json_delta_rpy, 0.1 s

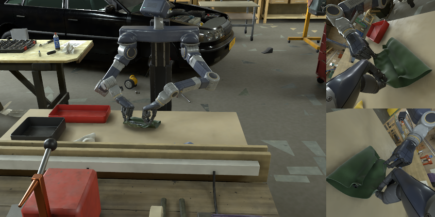R 510 -163 882, 29 -7 -95, 23 97 0, 0, tips 15 37 125, 17 50 125, 6 45 63, -10 43 56, -22 42 51. L 540 -32 881, 28 -11 -95, 23 97 -5, 0, tips 15 -39 125, 27 -48 125, 6 -50 125, -10 -43 56, -22 -42 51. Base. Camera 2179 151 1744, -90 -5 -43, -6 100 -1

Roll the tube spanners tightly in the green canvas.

{"right": {"position": {"x": -5.8, "y": 2.1, "z": 3.2}, "rotation": {"roll": -0.8, "pitch": -2.1, "yaw": 0.0}}, "left": {"position": {"x": -6.2, "y": 1.7, "z": 3.3}, "rotation": {"roll": -0.5, "pitch": -2.2, "yaw": 0.2}}}
